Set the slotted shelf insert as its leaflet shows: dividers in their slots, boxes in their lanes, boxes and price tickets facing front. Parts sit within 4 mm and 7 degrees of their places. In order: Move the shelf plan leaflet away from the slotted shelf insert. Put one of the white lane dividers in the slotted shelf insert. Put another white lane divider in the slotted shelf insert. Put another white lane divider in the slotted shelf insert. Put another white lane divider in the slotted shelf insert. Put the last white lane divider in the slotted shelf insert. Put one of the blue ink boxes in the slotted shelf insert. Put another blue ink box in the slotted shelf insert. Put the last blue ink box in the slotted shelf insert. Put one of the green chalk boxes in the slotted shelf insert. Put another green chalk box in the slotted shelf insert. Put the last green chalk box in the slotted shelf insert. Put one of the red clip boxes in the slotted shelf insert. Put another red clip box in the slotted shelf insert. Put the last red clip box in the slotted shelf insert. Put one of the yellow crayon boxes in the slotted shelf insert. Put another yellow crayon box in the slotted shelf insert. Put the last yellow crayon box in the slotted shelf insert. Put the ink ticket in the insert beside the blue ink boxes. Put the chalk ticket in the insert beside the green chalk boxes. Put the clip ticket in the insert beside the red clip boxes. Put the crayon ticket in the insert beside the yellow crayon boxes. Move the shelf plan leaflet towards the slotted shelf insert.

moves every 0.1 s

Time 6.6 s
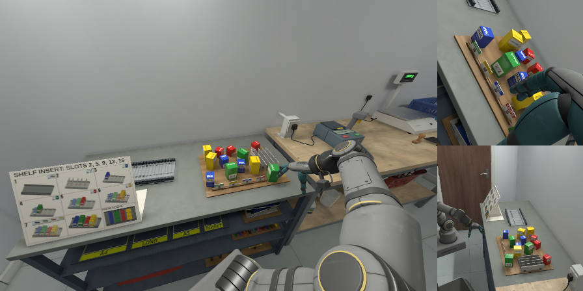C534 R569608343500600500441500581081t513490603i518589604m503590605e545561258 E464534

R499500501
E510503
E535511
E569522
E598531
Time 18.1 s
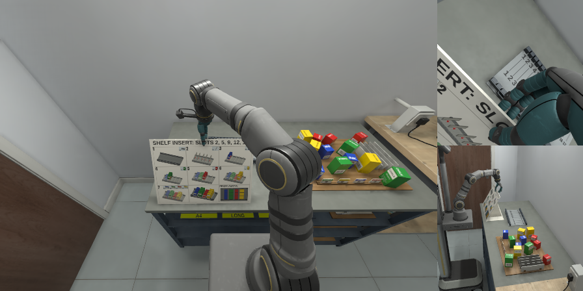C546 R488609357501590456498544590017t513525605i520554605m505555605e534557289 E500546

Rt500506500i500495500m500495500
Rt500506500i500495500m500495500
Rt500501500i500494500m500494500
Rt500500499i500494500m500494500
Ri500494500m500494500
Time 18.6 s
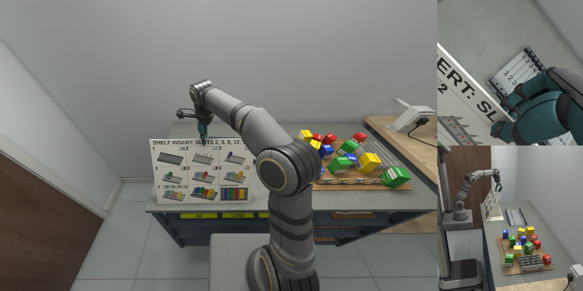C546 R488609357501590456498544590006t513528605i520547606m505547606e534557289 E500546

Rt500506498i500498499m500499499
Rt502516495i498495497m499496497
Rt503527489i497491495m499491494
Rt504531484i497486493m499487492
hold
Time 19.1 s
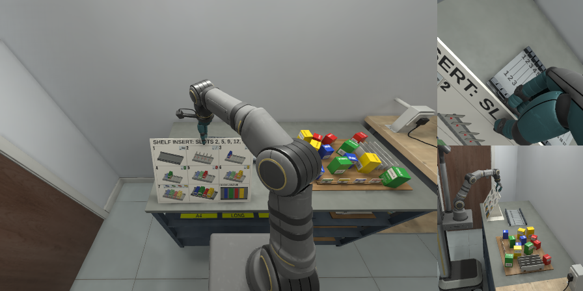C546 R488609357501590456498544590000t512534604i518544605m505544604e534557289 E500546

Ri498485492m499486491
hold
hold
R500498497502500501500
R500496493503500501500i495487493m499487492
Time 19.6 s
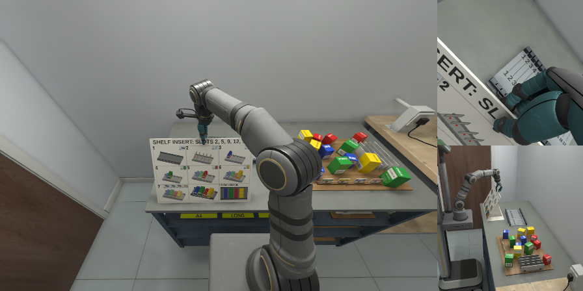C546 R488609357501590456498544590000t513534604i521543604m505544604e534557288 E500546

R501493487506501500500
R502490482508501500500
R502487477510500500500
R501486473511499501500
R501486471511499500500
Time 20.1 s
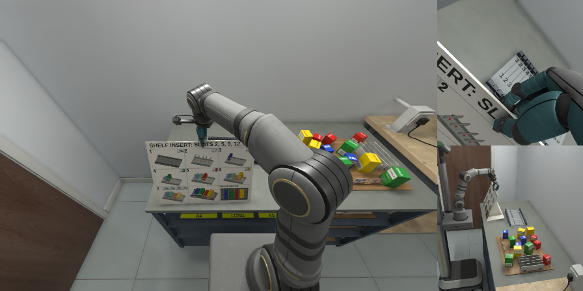C546 R488605349500595468498532595000t513534604i523543604m505544604e537551275 E500546

R501488471511500500500
R502490473510500500500
R502492476509500501500
R502494482507500500500
R501495487505500500500
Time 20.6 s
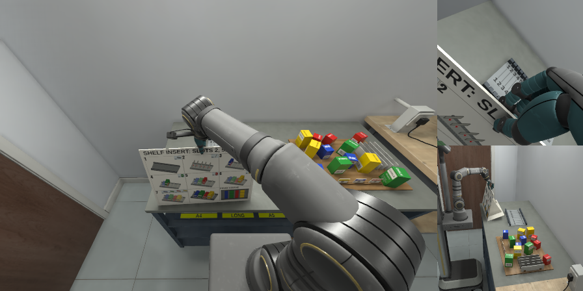C546 R488601338500599484498516599000t513534604i523543604m505544604e539548257 E500546

R501493494
R499490497
R487489499
R474491499
R464495498500501500500
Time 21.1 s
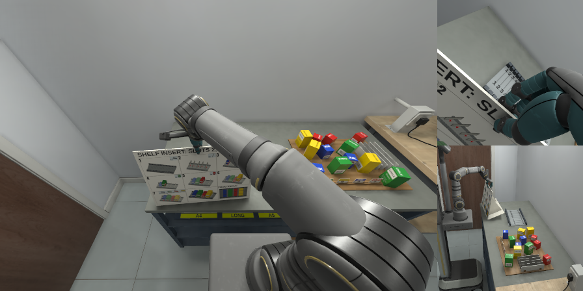C546 R484598336500599486498514599000t513534604i523543604m505544604e539548257 E500546

R462497498
R462499498i493486493
R462499498
R462501497
R464502497
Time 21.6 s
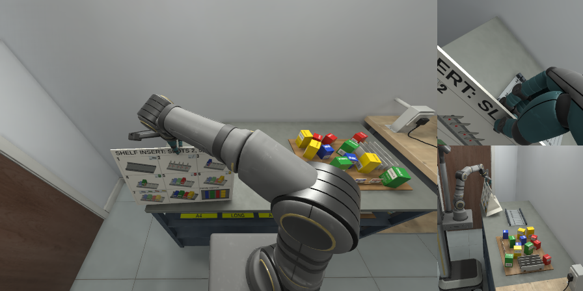C546 R468597335501599486499514599000t513534604i521543604m505544604e534550270 E500546

R475502498
hold
hold
hold
hold
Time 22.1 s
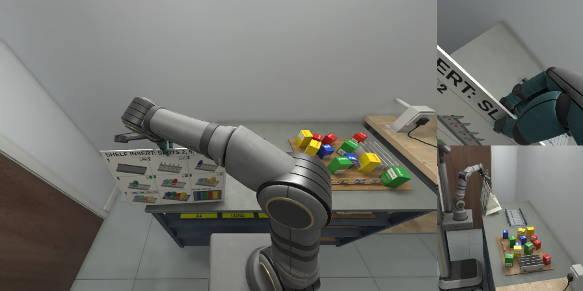C546 R460598334500599486499514599000t513534604i521543604m505544604e531552275 E500546

hold
R502503501500504500500
R501507501500506500500
R501507504499505500500
R501504508497502500500
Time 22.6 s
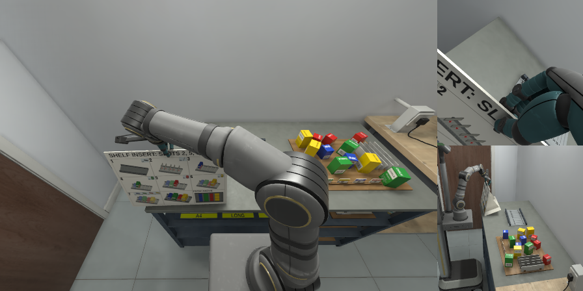C546 R460600334500599486504514599000t513534604i521543604m505544604e530552276 E500546

R502503515495501500500
R502504520492500500500
R501506525490500500500
R501508528489500500500
R501510530489500500500
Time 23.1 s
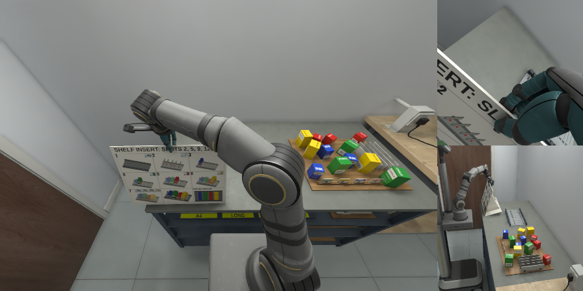C546 R460603343500596474504526596000t512534604i521543604m505544604e526557286 E500546

R501511530489500500500t505529484i495485492
R501511527489500500500
R501511524490500500500
R501509518493500500500
R501506512495500500500
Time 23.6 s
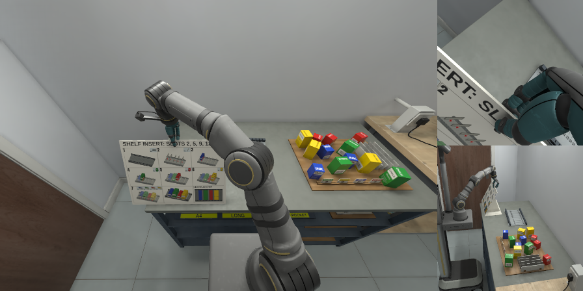C546 R460608354500591458504542591000t512534604i518543605m505544604e519568298 E500546

R501503506
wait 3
Rt503516493i499493496m499493496
Rt500501500i500499500m500499500
Rt500499500i500501500m500501500
Rt500499500i500501500m501501500
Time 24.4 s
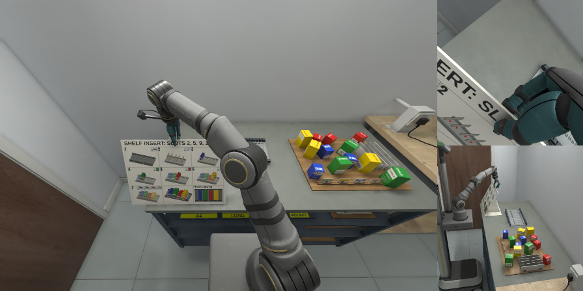C546 R460609355500590457505543590000t512532604i518545605m505545605e518571300 E500546

Rt500499500i500502500m500502500
Rt500498500i500503500m500503500
Rt501491500i500509500m500509500
Rt501488500i501511500m500511500
Rt501491500i501510500
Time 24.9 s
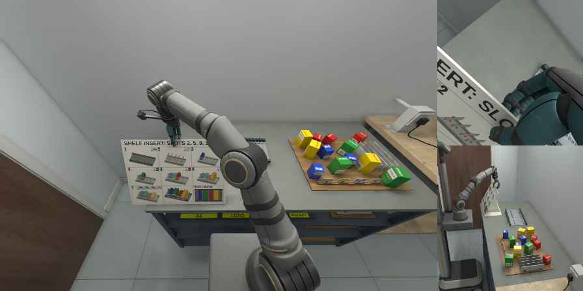C546 R460609355501590457505543590019t512523604i519554605m505555605e518571300 E500546

hold
hold
Rm500501500
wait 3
R501490505i501500500
R501481511
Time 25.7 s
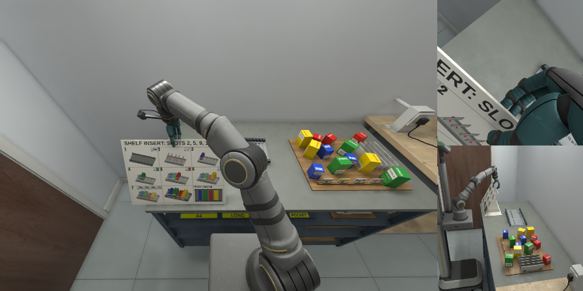C546 R460608356500590456505543590026t513520604i519558605m505558605e517571300 E500546

R501476514
R502483509e467537506
Re478524502
hold
hold
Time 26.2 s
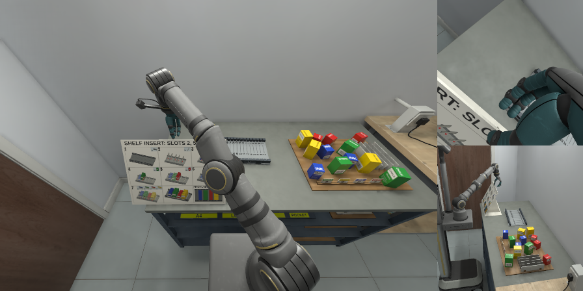C546 R460601359500590457505543590026t513520604i520558605m505559605e507583302 E500546

hold
R513492503501506500500t500502500m500498500e518481500
R526485507503513500500t500504500i500497500m500496500
R546486512506522500500t500504500m500496500
R557494514508528499500t500504500m500496500
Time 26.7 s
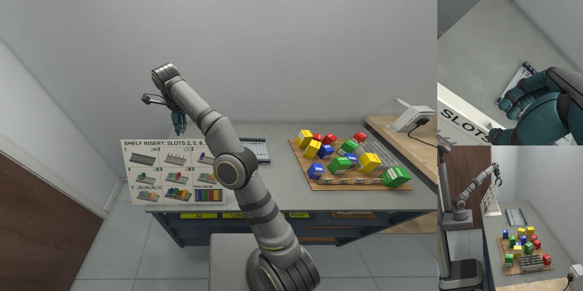C546 R467598362495591460517540590020t513523604i520556605m505555605e516573302 E500546

R566502515509532497500t500503500i500497500m500497500
R570507514509533496500i500497500
R571512513509533495500i500501500
R572514511508532495500t501511497i499496499m500495498
R571517509507532494500t500501500i500501500m501500500
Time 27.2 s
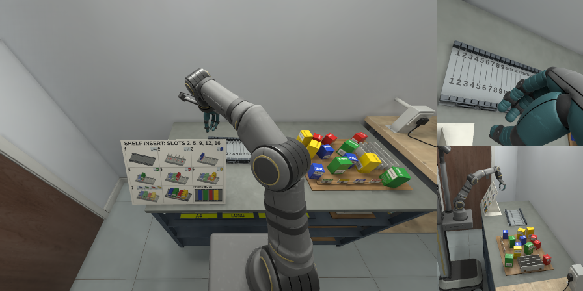C546 R497602369484596479562526574012t513528604i520554605m505552605e533559292 E500546

R570519508506531493500t501508498i499496500m500497499
R569523506506531492500t499495501i500501501m500502501
R568525504505531491500t500501500m500499500
R566529502504530491500t499495501i501500500m500502501e511501503
R564533501503529491500
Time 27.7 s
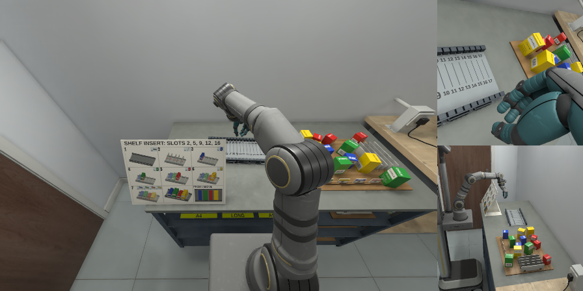C546 R528612372489599495592512537009t513530604i520553605m505551605e539556289 E500546

R560540500502527492500i500499500
R554545498502525492500
R541550498501519494500
R529551498501514496500
R516536499
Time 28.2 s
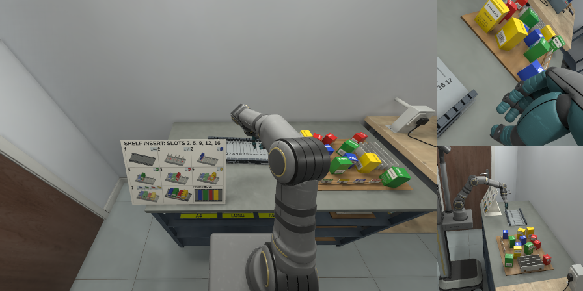C546 R551633371499600500600501503012t513527604i520552605m505552605e542560295 E500546

R507517499500503499500
hold
hold
hold
hold
B500496500
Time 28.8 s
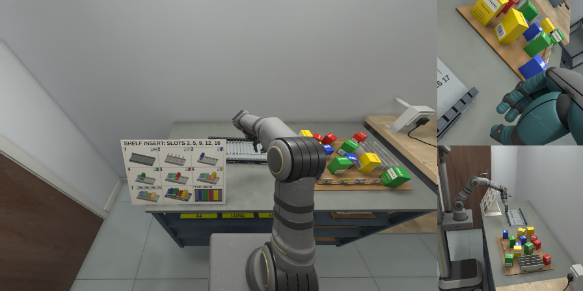C546 R552637371499600500600501500012t513527604i520552605m505552605e542561297 E500546

B501488500
B501479501
B502471501
B502463501
B502455502
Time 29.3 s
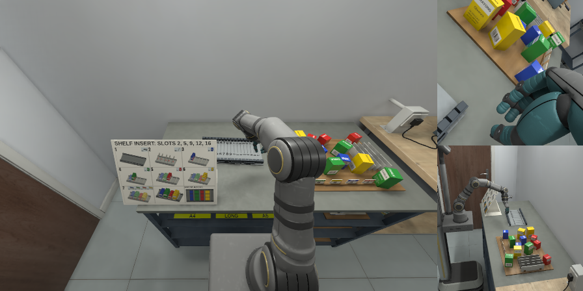C546 R553637371500600500600500500013t513527604i520552605m505552605e542561297 E500546

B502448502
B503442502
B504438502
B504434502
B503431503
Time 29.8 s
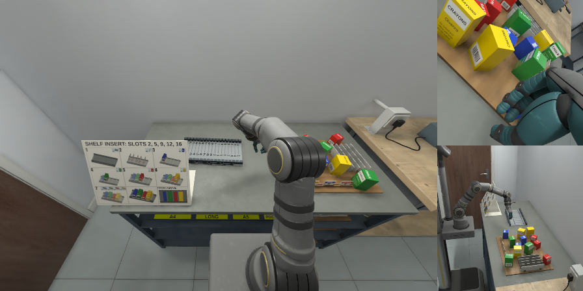C546 R552637371500600500600500500013t513527604i520552605m505552605e542561297 E500546

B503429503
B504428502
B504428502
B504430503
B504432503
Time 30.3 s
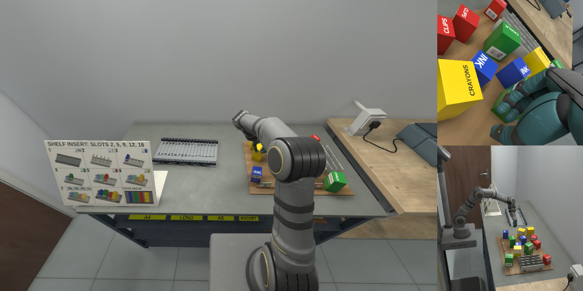C546 R552637371499600500600501500013t513527604i520552605m505552605e541561297 E500546

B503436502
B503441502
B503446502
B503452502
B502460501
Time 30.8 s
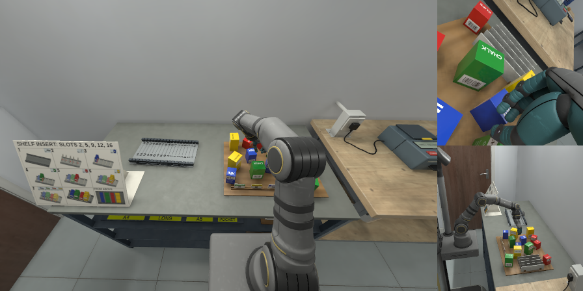C546 R552637371499600500600501500013t513527604i520552605m505552605e541561297 E500546

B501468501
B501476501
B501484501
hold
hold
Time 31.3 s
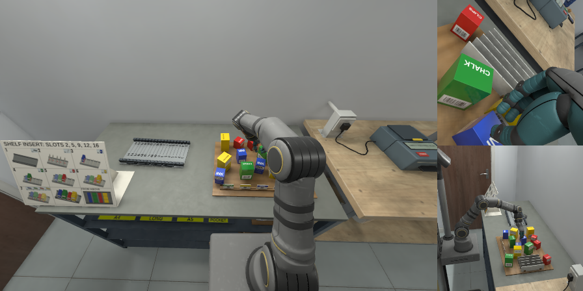C546 R552637371499600500600501500013t513527604i520552605m505552605e541561297 E500546

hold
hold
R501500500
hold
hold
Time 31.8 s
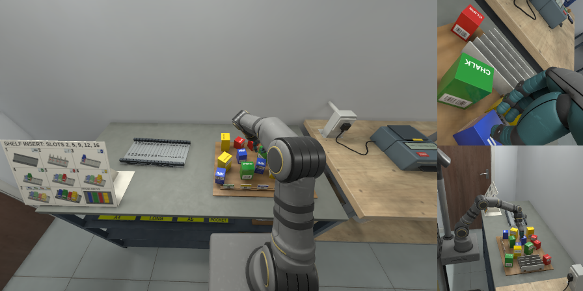C546 R552637371499600500600501500013t513527604i520552605m505552605e542561297 E500546

R520504503
R541509505
R559514507500501500500
R565515508
R568515509
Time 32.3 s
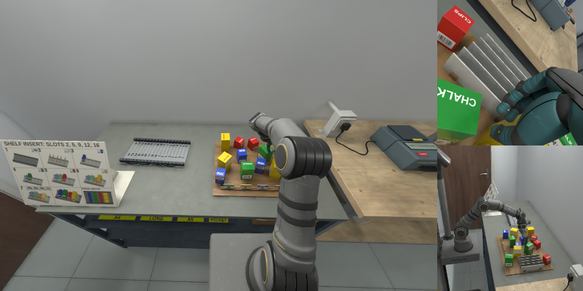C546 R573642374499600499600501499013t513527604i520552605m505552605e547563299 E500546

R569516509
R569516509501501500500
R568515508
R566515508e529522512
R562514508
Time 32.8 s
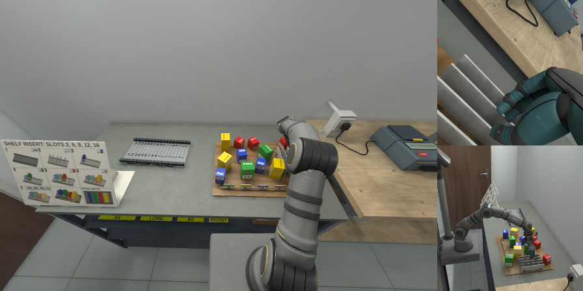C546 R603649377499600499600501498013t513527604i520552605m505552605e557571305 E500546

R554512507
R542509505500501499500
R525506503
hold
R503500501501500500500
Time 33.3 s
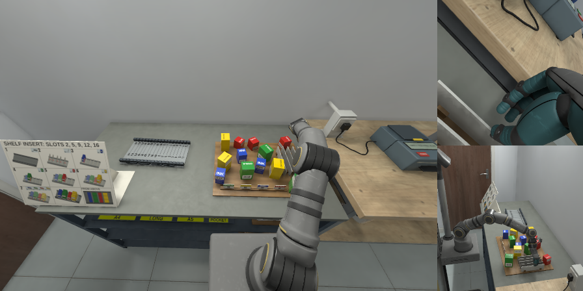C546 R617653379500600499600500497013t513527604i520552605m505552605e565579308 E500546

R500499500
hold
hold
R498501501
R496504501500499499500
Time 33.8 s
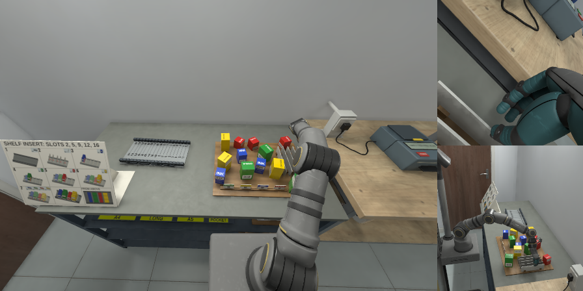C546 R617653379499600500600501498013t513527604i520552605m505552605e565579308 E500546

R496510501
R498514501
R500515500
R500513500
R500508500
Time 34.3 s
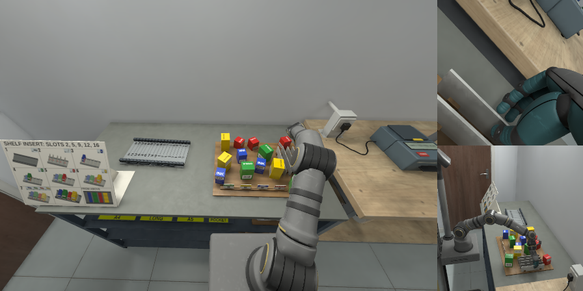C546 R616659380500600500600500498013t513527604i520552605m505552605e565580309 E500546

hold
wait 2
Rt500504500i500495500m500495500
hold
Ri500495500m500495500
Rt500503500i500495500m500495500
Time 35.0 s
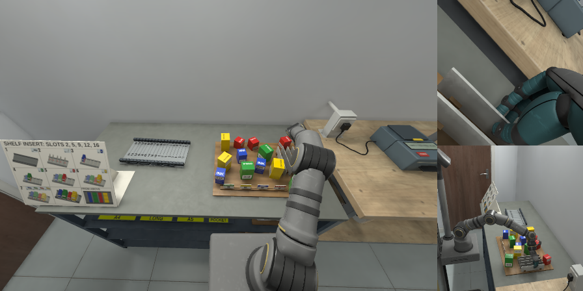C546 R616659380500600500600500498005t513530604i520547605m505547605e565581310 E500546

Rt500503500i500495500m500495500
Rt500503501i500495500m500495500
Rt500502499i500498499m500499499
Rt501509497i499496498m500497498
Rt502516493i498493496m499494496
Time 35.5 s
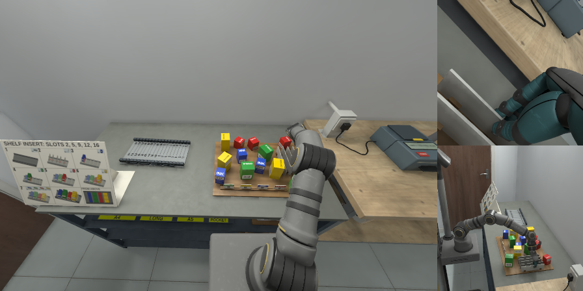C546 R616659380500600500600500498000t513531605i520543606m505544605e565581310 E500546

Rt502518492i498494496m499493496
Rt502519492i498493496m499492496
Rt502518493i497491496
hold
hold
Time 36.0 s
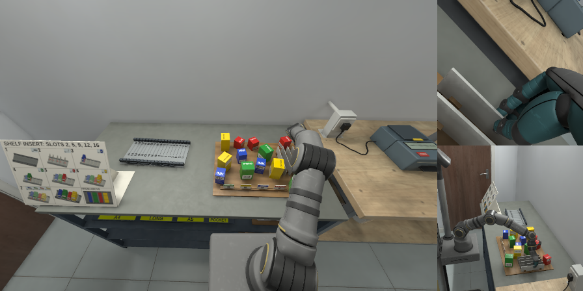C546 R616659380500600500600500498000t513533604i519543606m505543605e565581310 E500546

hold
hold
hold
R499500500
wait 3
R499483499
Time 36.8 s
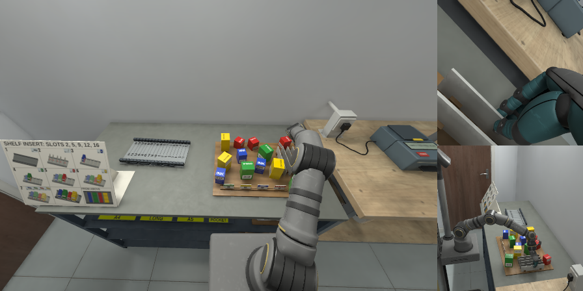C546 R616659380500600500600500498000t513533604i519543606m505543605e564581310 E500546

R497465499500498500500
R485450495500489500500
R472448491500477500500
R461455487500468500500
R455465486500464500500
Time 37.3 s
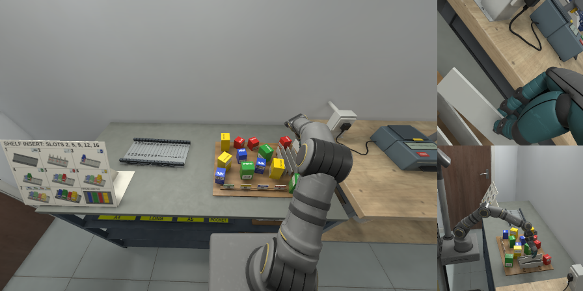C546 R608640377501600501598499521000t512533604i519543606m505543605e560566298 E500546

R453474485499462500500
R453479485499461500500
R453482485499461501500
R453485485500462501500
R453487486500462501500
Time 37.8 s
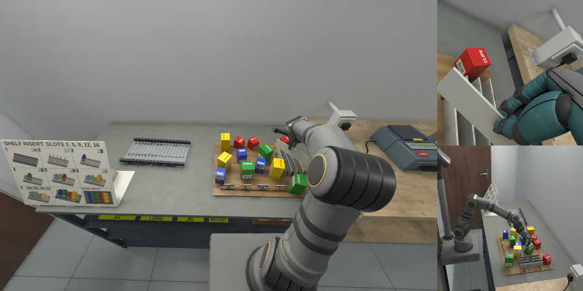C546 R586630370501600500569499573000t512533604i519543606m505543605e553553279 E500546

R453488486500461501500
R453489486499461500500
R453490486499461500500
R453492486499461501500
R453493487500461501500
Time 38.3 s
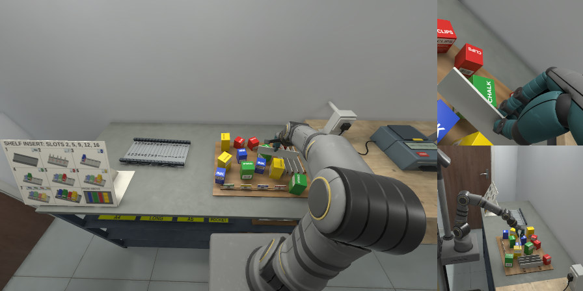C546 R565626363501600500515500599000t512533604i519543606m505543605e546549267 E500546

R453494487500461501500
R453495487500461501500
R452496487500461502500
R452498487500461502500
R452500486500461501500
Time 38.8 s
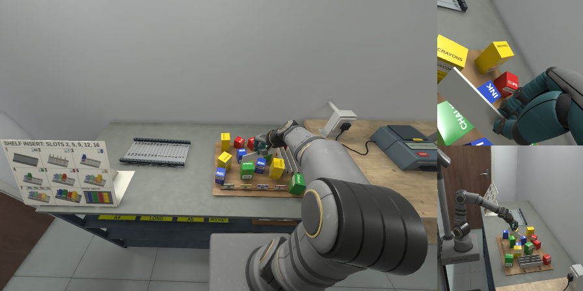C546 R543624357501600500457500590000t512533604i519543606m505543605e542548263 E500546

R453503486499461501500
R455510487499463501500
R460516489499466501500
R473514493500477501500
hold
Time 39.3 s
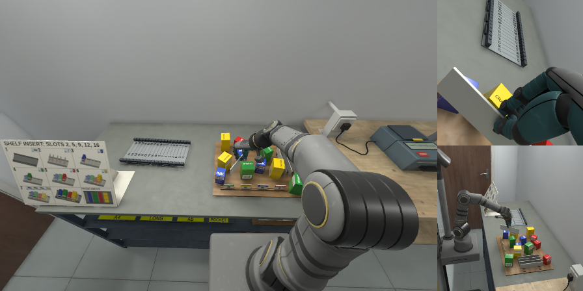C546 R525628351501600500417500555000t512533604i519543606m505543605e545549268 E500546

R497502499
hold
hold
Rt501517493m499492496
hold
R501499501
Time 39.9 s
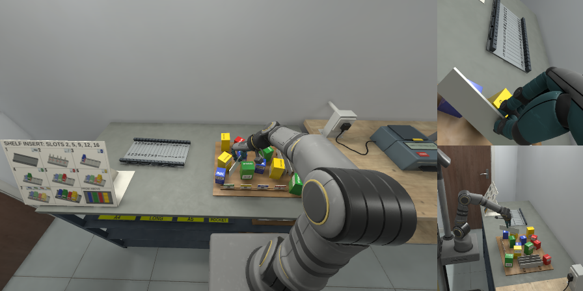C546 R524629351500600500415500553000t512533604i519543606m504543605e545549268 E500546

hold
R501500501
hold
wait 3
B500504500
B499513500
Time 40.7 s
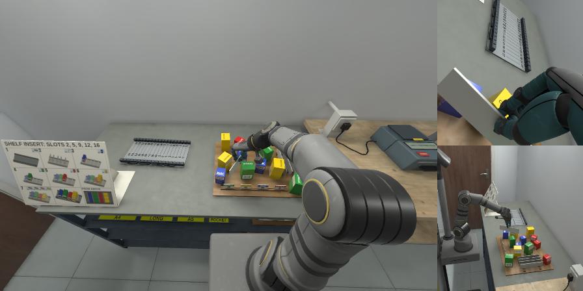C546 R524629351500600500415500553000t512533604i519543606m504544605e545549269 E500546

B499523499
B498532499
B498539499
B498547498
B497554498
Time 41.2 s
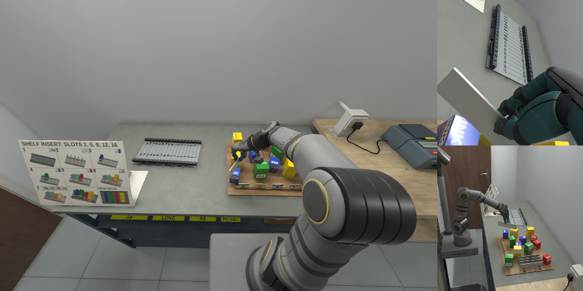C546 R524629351500600500415500553000t512533604i519543606m504544605e547549269 E500546

B497560498
B496565498
B496568498
B496570498
B497571498
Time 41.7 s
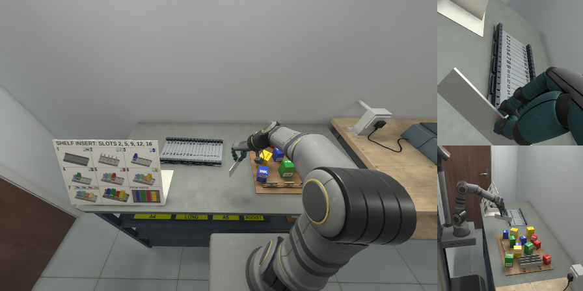C546 R524629351500600500415500553000t512533604i519543606m504544605e549549269 E500546

B497571498
B496569498
B496566498
B497562498
B497556498
